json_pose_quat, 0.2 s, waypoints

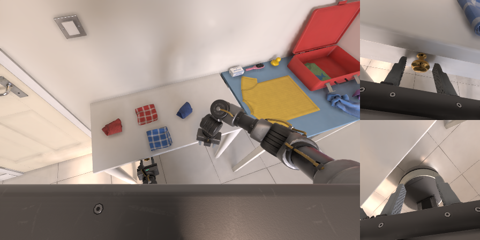R 426 -144 832, -2 -6 -100, -25 -97 7, 60. L 384 199 684, 83 26 -50, 29 -96 0, 53. Base. Head 0 60. Camera 117 0 1622, 50 0 -87, 0 -100 0
{"right": {"position": [0.426, -0.144, 0.832], "rotation": [0.032, 0.992, -0.125, -0.006], "gripper": 0.060}, "left": {"position": [0.384, 0.199, 0.684], "rotation": [0.075, -0.856, -0.129, -0.495], "gripper": 0.053}, "base": [0.000, 0.000, 0.000], "head": [0.000, 1.046]}

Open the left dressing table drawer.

{"left": {"rotation": [0.076, -0.856, -0.128, -0.494], "gripper": 0.040}}
